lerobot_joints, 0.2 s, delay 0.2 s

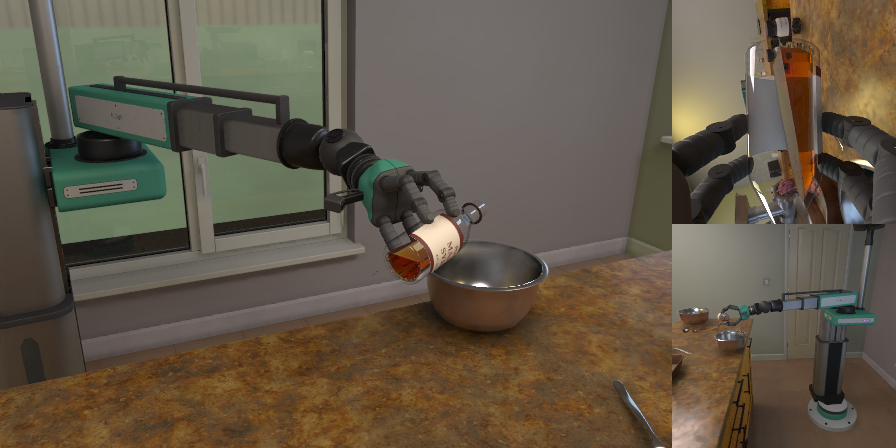R joints 67 107 130 -57 -25 -115, 341 -899 160, 3 -97 -23, 8 23 -97, 49, tips 19 -32 146, 18 33 146, -18 33 146, -18 -32 146. Torso joints 835. Camera -65 -1461 421, 41 85 -34, 90 -44 -1
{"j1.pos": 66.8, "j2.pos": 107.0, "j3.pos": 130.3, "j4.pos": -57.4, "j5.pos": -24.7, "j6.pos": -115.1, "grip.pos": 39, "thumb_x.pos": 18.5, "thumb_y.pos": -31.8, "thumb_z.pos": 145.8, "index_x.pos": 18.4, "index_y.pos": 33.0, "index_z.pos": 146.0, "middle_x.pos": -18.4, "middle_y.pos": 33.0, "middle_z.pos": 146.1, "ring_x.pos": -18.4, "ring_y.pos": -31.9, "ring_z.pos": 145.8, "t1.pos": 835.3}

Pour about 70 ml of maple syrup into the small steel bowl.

{"j1.pos": 66.0, "j2.pos": 109.0, "j3.pos": 132.1, "j4.pos": -60.1, "j5.pos": -27.3, "j6.pos": -123.2, "grip.pos": 27, "thumb_x.pos": 18.4, "thumb_y.pos": 1.6, "thumb_z.pos": 132.5, "index_x.pos": 18.4, "index_y.pos": -14.6, "index_z.pos": 123.4, "middle_x.pos": -18.4, "middle_y.pos": -14.4, "middle_z.pos": 123.5, "ring_x.pos": -18.4, "ring_y.pos": 14.6, "ring_z.pos": 123.8, "t1.pos": 836.0}
